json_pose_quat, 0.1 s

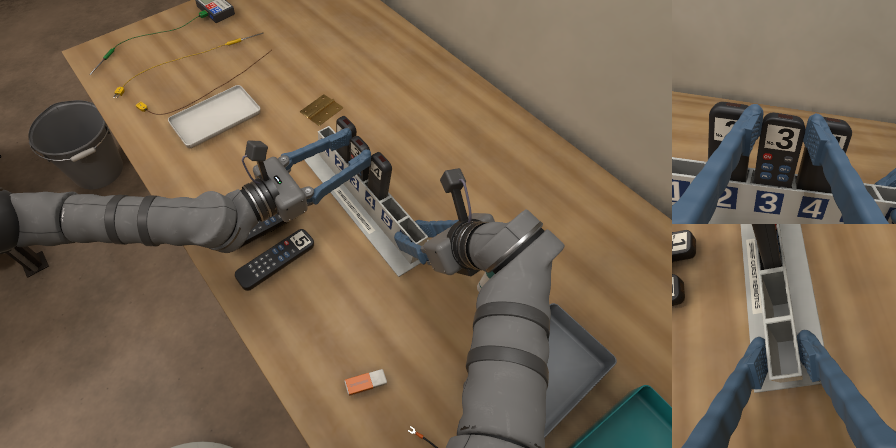R 721 -40 62, 14 63 -77, 98 -21 1, 26. L 734 115 145, 98 -21 3, -21 -98 1, 40. Camera 354 -233 736, 37 38 -85, 70 -71 -2
{"right": {"position": [0.721, -0.040, 0.062], "rotation": [0.213, -0.730, -0.591, -0.268], "gripper": 0.026}, "left": {"position": [0.734, 0.115, 0.145], "rotation": [0.078, 0.692, -0.071, 0.715], "gripper": 0.040}}

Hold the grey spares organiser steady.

{"right": {"rotation": [0.212, -0.731, -0.590, -0.268], "gripper": 0.001}, "left": {"position": [0.734, 0.116, 0.144], "gripper": 0.051}}
